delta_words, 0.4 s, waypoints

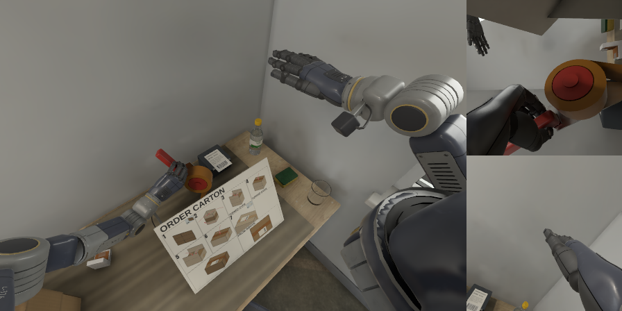R 131 285 404, -33 82 46, -47 -57 67, 28, tips 56 104 74, 26 140 101, 4 153 102, -18 145 98, -40 123 85. L -204 640 462, 6 23 97, -85 52 -7, 15, tips 13 -31 124, 17 -62 124, 3 -62 124, -12 -62 121, -28 -61 109. Base. Head -20 50. Camera 839, 0 77 64, 100 0 0

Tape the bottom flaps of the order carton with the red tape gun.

R right 0 close 1t500500500i500503496m500499501r499500500l500500499 L right 36 up 12 near 9 tipaway 8 cw 10 tipleft 7 close 15t504459478i503524489m501511495r500504498l499502500 B500500500 E499500
